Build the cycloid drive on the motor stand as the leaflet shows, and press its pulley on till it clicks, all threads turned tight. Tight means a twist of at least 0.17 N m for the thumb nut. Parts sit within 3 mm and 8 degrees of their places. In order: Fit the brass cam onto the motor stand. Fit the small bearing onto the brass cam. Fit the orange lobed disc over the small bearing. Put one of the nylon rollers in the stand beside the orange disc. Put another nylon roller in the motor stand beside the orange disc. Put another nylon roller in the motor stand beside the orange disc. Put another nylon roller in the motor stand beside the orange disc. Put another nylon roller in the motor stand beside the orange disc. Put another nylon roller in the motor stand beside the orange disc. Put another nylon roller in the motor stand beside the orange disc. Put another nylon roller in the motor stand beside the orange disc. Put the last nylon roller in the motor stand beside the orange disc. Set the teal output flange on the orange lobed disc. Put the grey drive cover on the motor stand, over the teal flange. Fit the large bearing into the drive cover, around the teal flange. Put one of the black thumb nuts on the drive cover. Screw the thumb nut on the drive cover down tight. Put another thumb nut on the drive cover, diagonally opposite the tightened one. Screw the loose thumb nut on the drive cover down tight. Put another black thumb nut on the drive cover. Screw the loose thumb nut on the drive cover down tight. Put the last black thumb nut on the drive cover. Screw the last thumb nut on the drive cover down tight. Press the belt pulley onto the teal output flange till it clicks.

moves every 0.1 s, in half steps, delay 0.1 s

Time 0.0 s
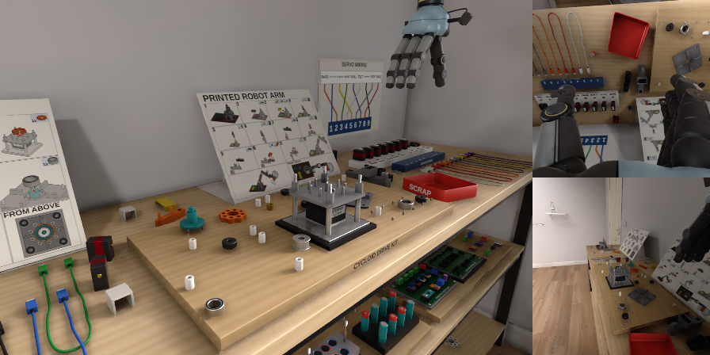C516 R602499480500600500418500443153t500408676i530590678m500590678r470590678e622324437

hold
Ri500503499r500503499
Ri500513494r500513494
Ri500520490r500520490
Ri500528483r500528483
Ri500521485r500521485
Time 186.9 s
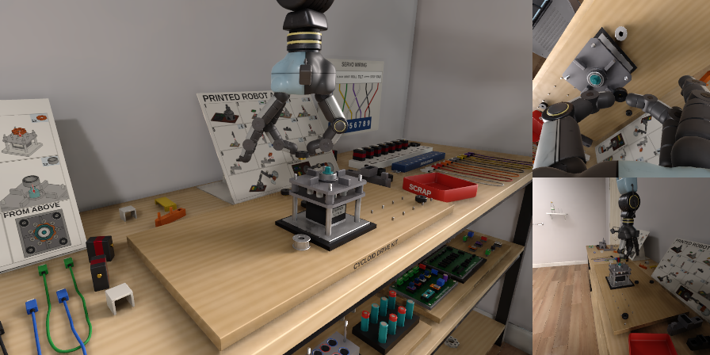C516 R516530403499600500401499510016t500478658i530601673m500517660r470603672e547351384

R545518535501498497500i500496502r500495502
R525524518
R511524508
hold
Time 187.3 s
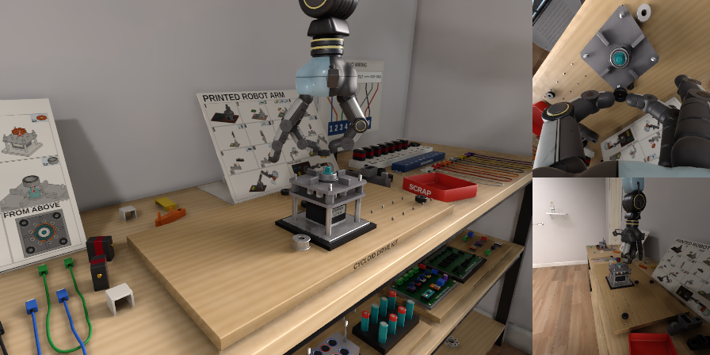C516 R526533411500600500400500508016t500478658i530596676m500517660r470596675e550352394

R501504502
R500500500m500485492r500498501
hold
hold
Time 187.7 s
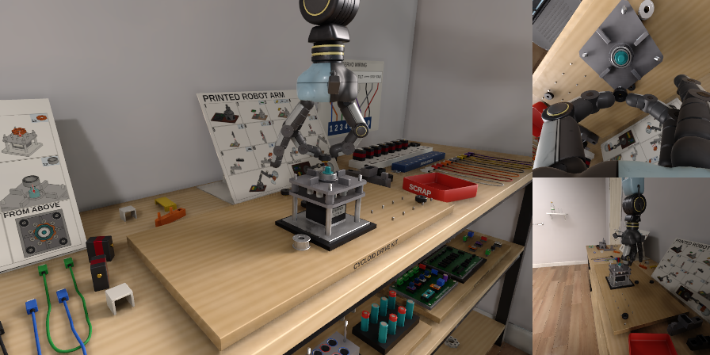C516 R526535411500600500400500508016t500478658i530595676m500517660r470595676e549354395

hold
R503502501
R505504504
R504506503
R501508502
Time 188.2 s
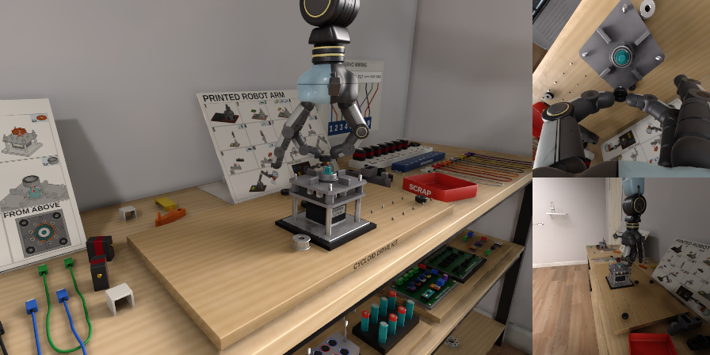C516 R527535412500600500400500508016t500478658i530595676m500517660r470594676e549354395

R500512500
R500514500
R500510500
hold
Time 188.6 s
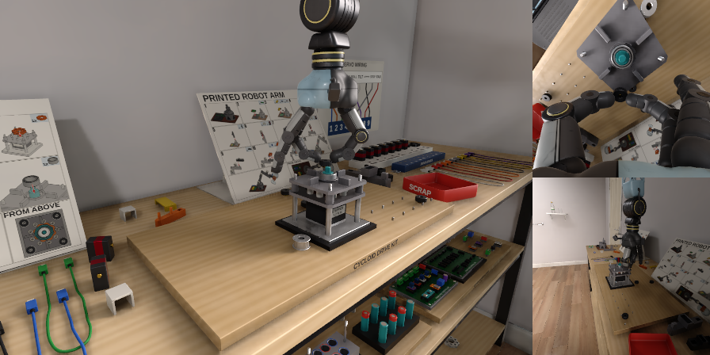C516 R527538412501600500400501508016t500478659i530595676m500517660r470594676e549356396

hold
hold
R500504500
R500508500
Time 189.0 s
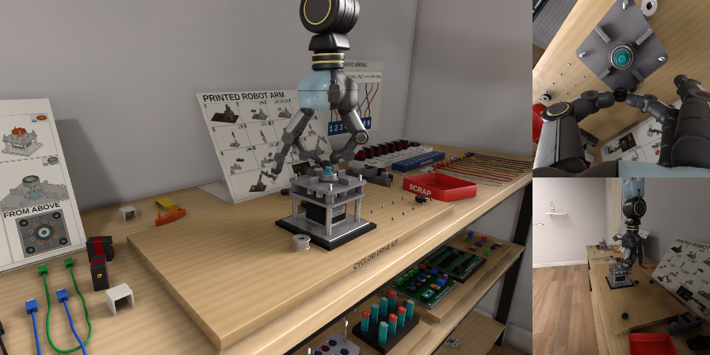C516 R527538412500600500400500508016t500478659i530595676m500517660r470594676e548356396

R500508500
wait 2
Rt500505498m500492497
Rt500501500m500499500
Rt500499500m500501500
hold
Rt500498500m500502500
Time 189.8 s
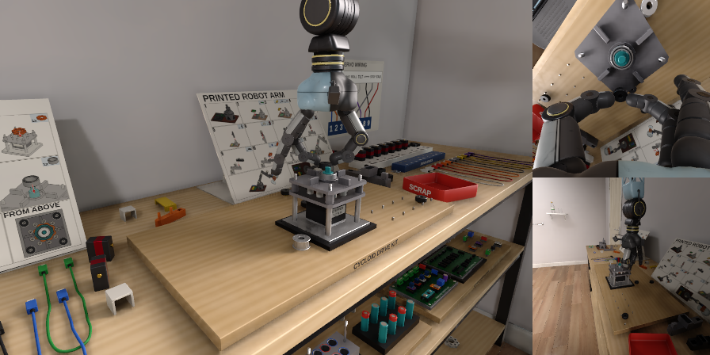C516 R526539412500600500400500508017t500478658i530595676m500518660r470594676e548357396

Rt500498500
Rt500495500m500505501
Rm500505501
Rt500498500i500504498m500504500r500504498
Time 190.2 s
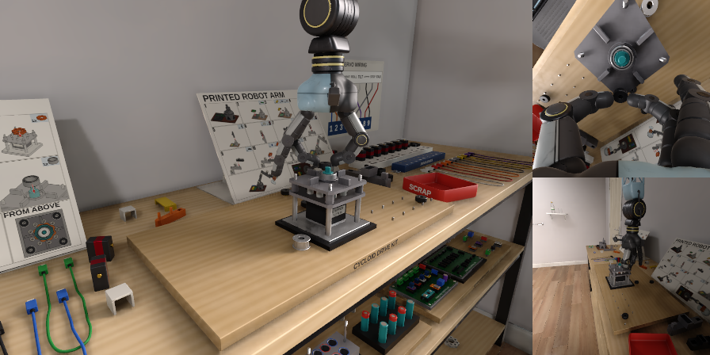C516 R527539412500600500400500508021t500475658i530595676m500520660r470594676e548358396

Rt500501500i500516491r500515492
Ri500520489r500520489
Ri500519488m500499500r500520488
Ri500514490m500499500r500516489
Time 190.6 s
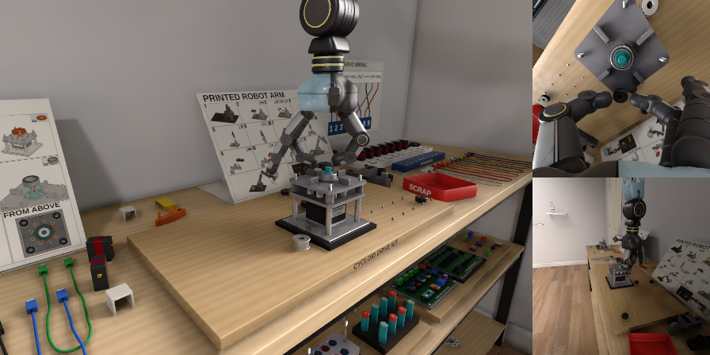C516 R527539412500600500400500508027t500474658i530609669m500524660r470607670e548358396

Ri500506495r500510492
Ri500505496
Ri500505496r500503497
R503508501i500504496r500504497
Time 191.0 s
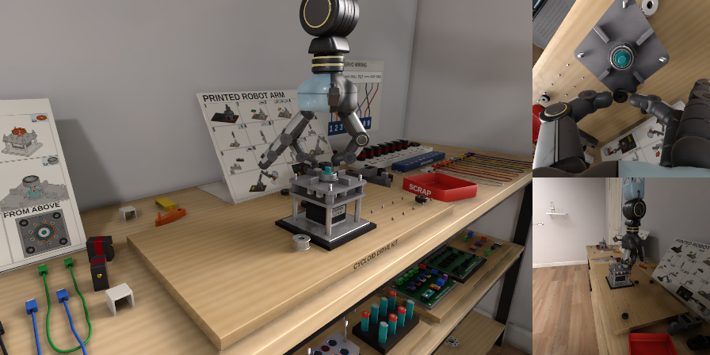C516 R527539412500600500400500508025t500475658i530620661m500523660r470622660e548358396

R504514498i500503497r500504496
R503512492i500503497r500502498
R502504486i500505496r500501499
R509498486
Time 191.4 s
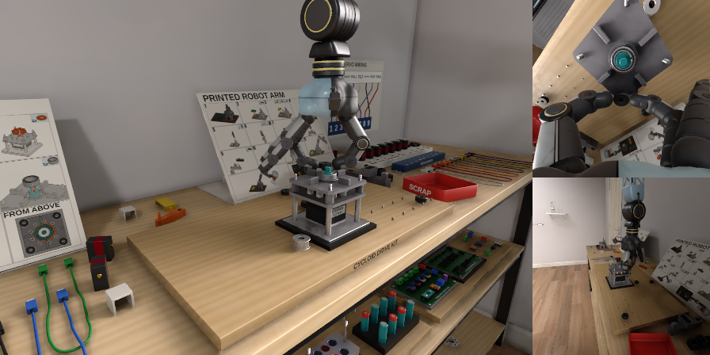C516 R527541411501600500400501508025t500475658i530621660m500523660r470624657e547359397

R519498497i500503497
R523500522
R517500541m500498499
R488502538498500501500m500494498
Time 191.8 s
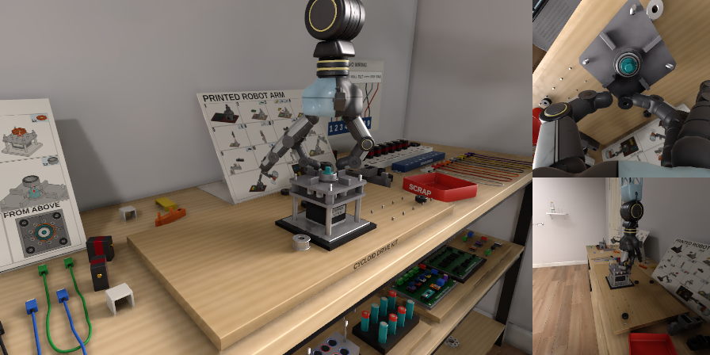C516 R529541410500600500400500508030t500475658i530625657m500528662r470625657e548359398

R462502518m500493497
R462500484
R488498459m500499500
R517498459t500502499m500501501
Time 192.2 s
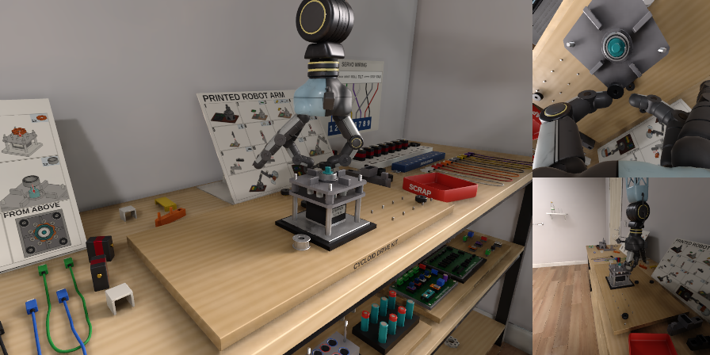C516 R525541415500600499400500508026t500473659i530625657m500522659r470625657e548360399

R531500482t500505498
R534500518
R521500541t500501500
R491502539m500495499
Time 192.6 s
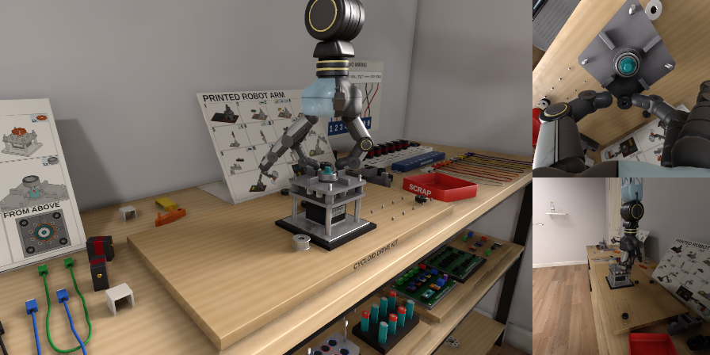C516 R528541410500600500400500508029t500475658i530625657m500527661r470625657e549359399

R461502516m500494498
R461500482
R489498458m500499500
R520498460
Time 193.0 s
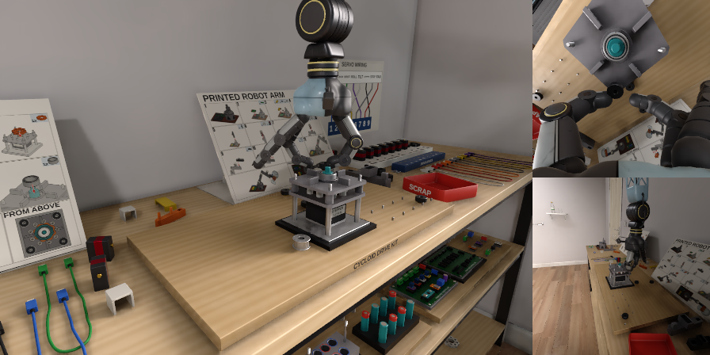C516 R524541415500600499400500508027t500472659i530625657m500523660r470625657e548360399

R531500482t500505498m500501500
R533502516
R521500541t500501499
R491500539m500495499
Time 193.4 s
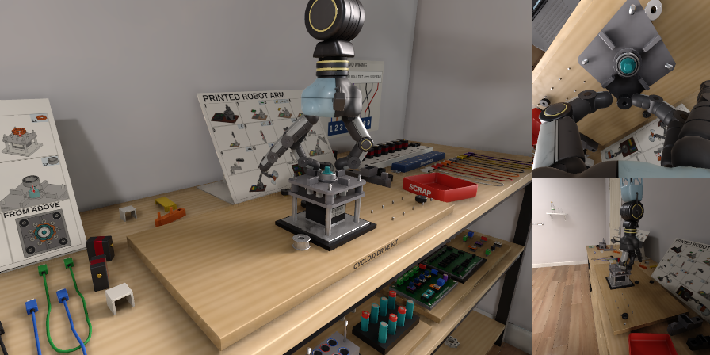C516 R528541410500600500400500508029t500475658i530625657m500527661r470625657e549359399

R461500516500500500500m500493498
R461500482m500497499
R488500459
R518500461t500502500m500501500
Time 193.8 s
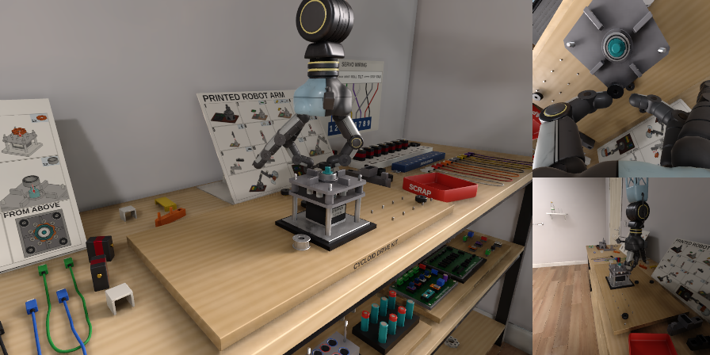C516 R524541415500600500400500508027t500473658i530625657m500522660r470625657e548360399

R533500481t500505499
R535500515
R520498539t500501500m500499500
R491500539m500495499
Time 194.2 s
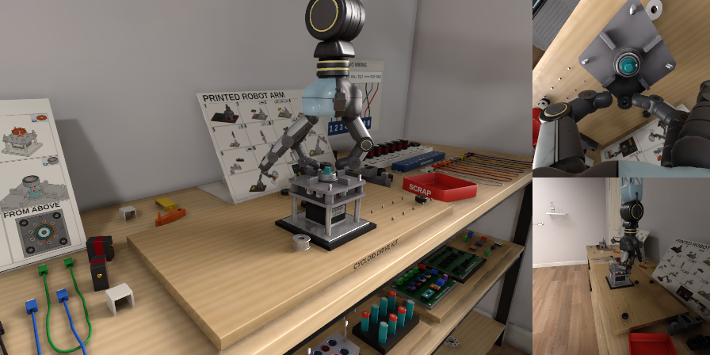C516 R529541410499600500400499507030t500475658i530625657m500528661r470625657e549359399

R461502516m500493498
R461500482m500496499
R489500461m500499500
R518498461
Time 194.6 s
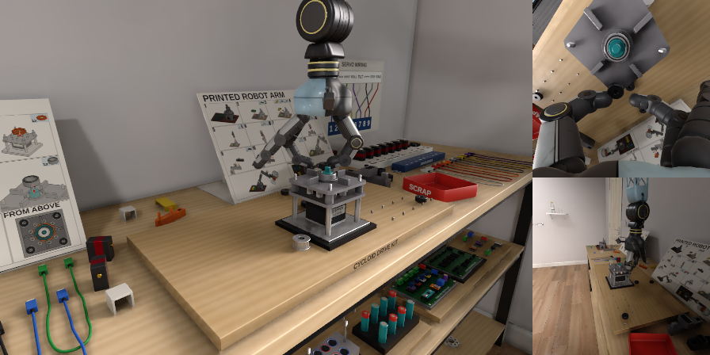C516 R525541414500600500400500508027t500472659i530625657m500522660r470625657e548360399

R531500482t500505498m500501500
R533500516
R521500541t500501499
R491500539
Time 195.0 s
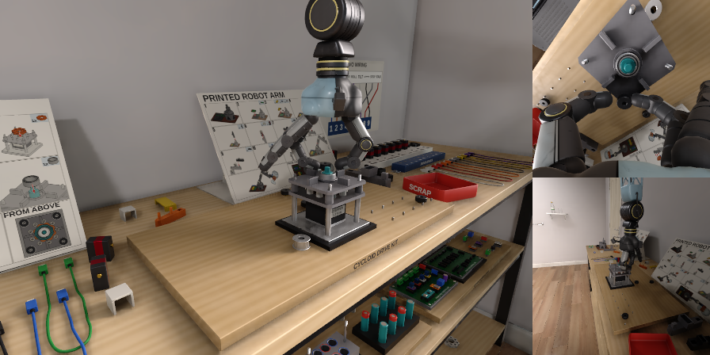C516 R528541410499600500400499507029t500475658i530625657m500527661r470625657e549359399

R461502516m500494498
R461500482m500497499
R490500460m500499500
R520498460
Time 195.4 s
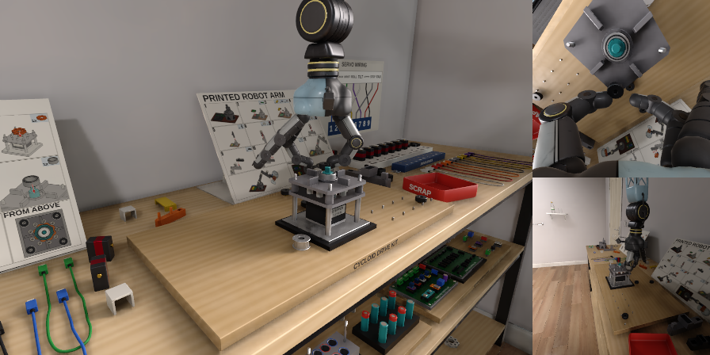C516 R524541415500600500400500508027t500473658i530625657m500523660r470625657e548360400

R533500481t500505499
R532500515
R521500541t500501500
R491500539
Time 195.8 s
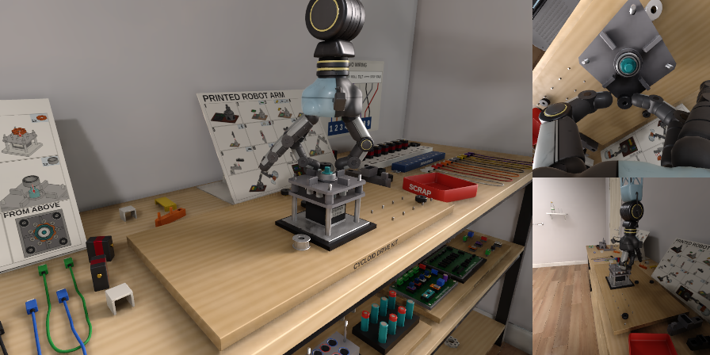C516 R528541410499600500400499507029t500475658i530625657m500527661r470625657e549359399

R461502516m500494498e487512484
R461500482
R489500458m500499500
R518498461
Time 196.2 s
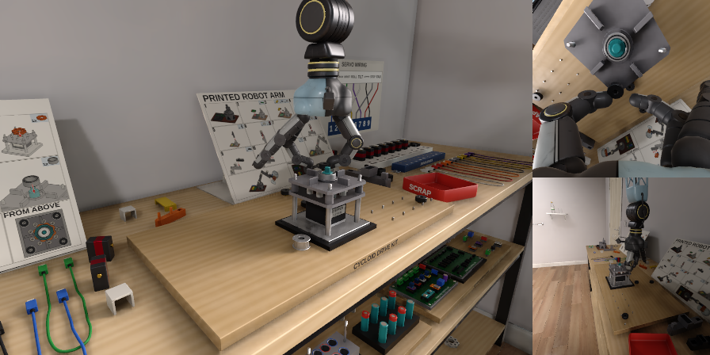C516 R524541414500600500400500508027t500473658i530625657m500523660r470625657e548360399

R532500483t500505498m500501500
R533500516
R520500539t500501500
R491500539m500495499
